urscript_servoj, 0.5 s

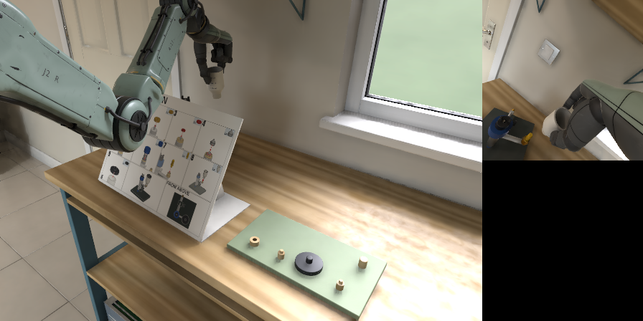R joints -28 42 87 -11 -81 11, 757 333 289, 19 4 -98, 95 23 19, 29, tips 20 23 149, 20 88 150, 8 54 76, -13 52 68. Torso joints 692. Camera 85 -442 565, 62 61 -49, 71 -71 2
servoj([-0.4844, 0.7262, 1.5171, -0.1834, -1.4224, 0.1918])
rq_move(190)
set_thumb([0.020, 0.023, 0.149])
set_index([0.020, 0.088, 0.150])
set_middle([0.008, 0.054, 0.076])
set_ring([-0.013, 0.052, 0.068])
set_torso([0.692])

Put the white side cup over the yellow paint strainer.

servoj([-0.5042, 0.8116, 1.3307, -0.1395, -1.4809, 0.1901])
rq_move(223)
set_thumb([0.021, 0.032, 0.147])
set_index([0.021, 0.078, 0.149])
